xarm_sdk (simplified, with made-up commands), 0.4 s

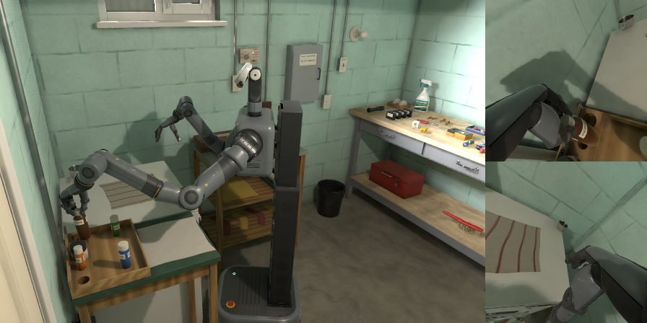R 518 -251 191, 0 0 -100, 100 0 0, 96, tips 17 -13 122, 29 106 123, 6 107 125, -18 107 121. L 678 454 171, -1 0 -100, -99 14 1, 15, tips 17 -31 123, 25 -63 125, 6 -62 125, -14 -43 56. Base. Camera 19 1542 886, 5 -91 -41, -100 -6 1
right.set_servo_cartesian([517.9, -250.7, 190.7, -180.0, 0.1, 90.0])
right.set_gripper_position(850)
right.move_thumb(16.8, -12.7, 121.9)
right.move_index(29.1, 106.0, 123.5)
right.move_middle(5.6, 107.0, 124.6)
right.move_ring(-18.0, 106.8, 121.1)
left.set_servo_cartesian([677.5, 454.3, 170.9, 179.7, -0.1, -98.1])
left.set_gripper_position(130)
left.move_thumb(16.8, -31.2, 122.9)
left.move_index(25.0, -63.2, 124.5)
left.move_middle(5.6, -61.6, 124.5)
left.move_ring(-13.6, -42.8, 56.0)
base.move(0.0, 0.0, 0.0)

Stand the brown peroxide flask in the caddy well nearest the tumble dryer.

right.set_servo_cartesian([517.5, -250.9, 190.8, -180.0, 0.0, 90.0])
left.set_servo_cartesian([715.9, 428.5, 169.2, 180.1, 0.0, -98.0])
left.set_gripper_position(1)
left.move_thumb(19.9, -56.7, 112.8)
left.move_index(24.0, -49.2, 119.5)
left.move_middle(5.6, -47.1, 117.5)
left.move_ring(-13.4, -42.5, 56.3)
